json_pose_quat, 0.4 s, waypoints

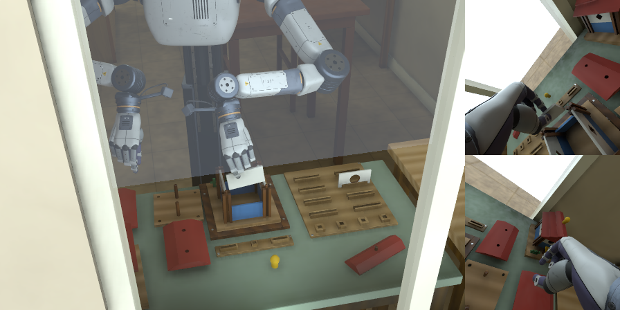R 547 -108 200, 0 0 -100, 100 0 0, 11, tips 15 28 125, 15 65 125, 6 43 74, -10 40 66, -21 39 59. L 548 159 178, -1 20 -98, -99 -13 -2, 0, tips 18 -38 124, 17 -56 124, 6 -43 74, -10 -40 66, -21 -39 60. Base. Camera 1729 257 1066, -81 -8 -57, -6 100 -4
{"right": {"position": [0.547, -0.108, 0.200], "rotation": [0.000, -0.708, -0.706, 0.000], "gripper": 0.011, "thumb": [0.015, 0.028, 0.125], "index": [0.015, 0.065, 0.125], "middle": [0.006, 0.043, 0.074], "ring": [-0.010, 0.040, 0.066], "little": [-0.021, 0.039, 0.059]}, "left": {"position": [0.548, 0.159, 0.178], "rotation": [0.074, -0.748, 0.655, 0.071], "gripper": 0.000, "thumb": [0.018, -0.038, 0.124], "index": [0.017, -0.056, 0.124], "middle": [0.006, -0.043, 0.074], "ring": [-0.010, -0.040, 0.066], "little": [-0.021, -0.039, 0.060]}, "base": [0.000, 0.000, 0.000]}

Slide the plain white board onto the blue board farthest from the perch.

{"right": {"position": [0.547, -0.107, 0.200], "gripper": 0.012, "middle": [0.006, 0.043, 0.073], "little": [-0.020, 0.039, 0.058]}, "left": {"position": [0.548, 0.157, 0.168], "rotation": [0.068, -0.748, 0.656, 0.073], "thumb": [0.019, -0.042, 0.123], "index": [0.018, -0.052, 0.123]}}
